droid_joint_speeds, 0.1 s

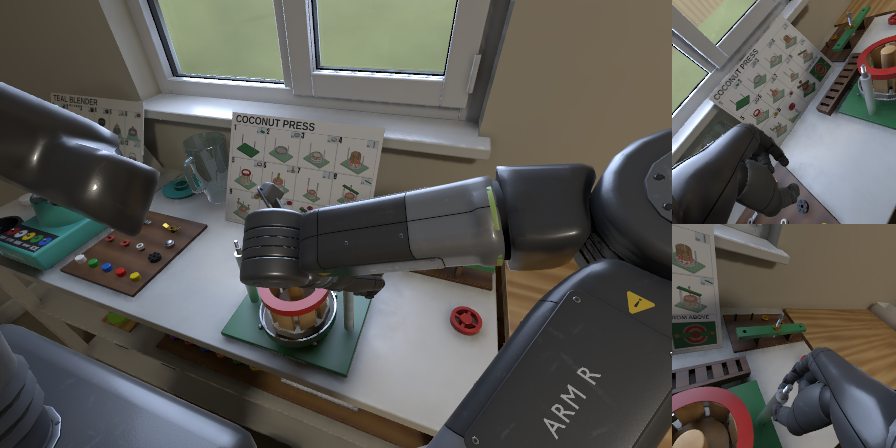R joints 141 30 -104 137 -97 98 -27, 423 -112 890, 21 16 -96, 69 -72 3, 6, tips 15 33 124, 16 62 125, 7 45 62, -10 43 56, -22 42 51. L joints 149 88 -100 124 102 -81 15, 410 331 954, 0 0 -100, -91 42 0, 14, tips 15 -26 124, 15 -67 126, 7 -43 74, -10 -40 66, -22 -39 59. Torso joints 127. Base. Camera 113 -221 1288, 71 29 -64, 35 -94 -4

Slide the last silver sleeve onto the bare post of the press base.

[0.23, 0.10, 0.26, -0.15, 0.34, 0.11, -0.30, 0.92, 0.000, -0.021, 0.002, 0.003, 0.019, 0.002, 0.000, 0.000, 0.000, 0.000, 0.000, 0.000, 0.000, 0.000, 0.000, 0.00, 0.01, 0.00, 0.01, 0.00, 0.00, 0.00, 0.85, 0.000, 0.000, 0.000, 0.000, 0.000, 0.000, 0.000, 0.000, 0.000, 0.000, 0.000, 0.000, 0.000, 0.000, 0.000, 0.000, 0.000, 0.000, 0.00]
